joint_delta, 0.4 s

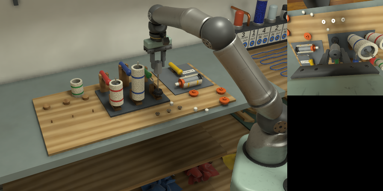R joints -25 34 -66 89 31 78 1, 526 -177 197, -1 -1 -100, 71 70 -1, 36. Torso joints 466. Base. Camera 144 996 825, 30 -79 -54, -94 -35 -1

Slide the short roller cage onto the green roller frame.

R502503505510504488497493 B500500500
